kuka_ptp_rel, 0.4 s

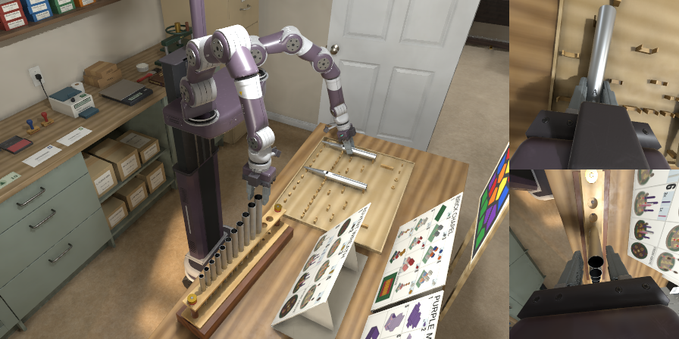R joints 22 23 29 107 -11 20 76, 380 -333 300, 1 -7 -100, 100 4 0, 43. L joints 36 76 36 52 -77 -15 43, 480 430 42, 42 0 -91, 1 -100 0, 28. Torso joints 982. Base. Camera 810 -1109 1147, -38 67 -63, 87 49 0

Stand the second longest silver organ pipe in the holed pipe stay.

R: PTP_REL {A1 -5.89, A2 -6.47, A3 -3.39, A4 3.65, A5 12.58, A6 10.61, A7 9.55}
R: GRIP(49.9)
L: PTP_REL {A1 -2.17, A2 -16.89, A3 15.64, A4 4.56, A5 8.75, A6 -7.89, A7 -11.03}
L: GRIP(21.3)
